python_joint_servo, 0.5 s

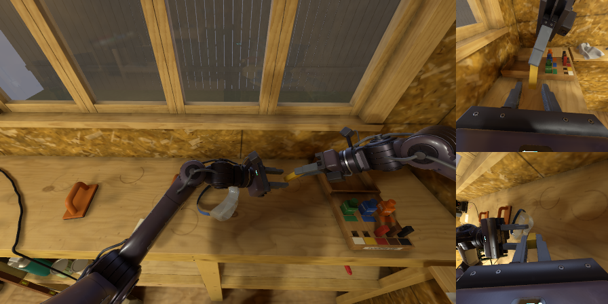R joints 79 81 -80 112 -49 23 122, 502 -231 1217, 31 66 -68, 22 -75 -62, 16. L joints 29 7 -34 92 -55 -16 21, 501 -176 1187, 20 -92 -33, -97 -14 -18, 37. Torso joints 929. Base. Head 0 43. Camera 139 -4 1646, 73 0 -69, 0 -100 0
right.servo_j([1.372, 1.420, -1.389, 1.954, -0.853, 0.395, 2.130])
right.gripper.move(0.016)
left.servo_j([0.510, 0.129, -0.602, 1.602, -0.961, -0.279, 0.372])
left.gripper.move(0.037)
torso.move(0.929)
base.move(0.000, 0.000, 0.000)
head.move(-0.001, 0.751)

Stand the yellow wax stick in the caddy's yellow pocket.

right.servo_j([1.414, 1.470, -1.351, 1.947, -0.963, 0.433, 2.097])
right.gripper.move(0.013)
left.servo_j([0.325, 0.330, -0.466, 1.928, -0.986, -0.404, 0.595])
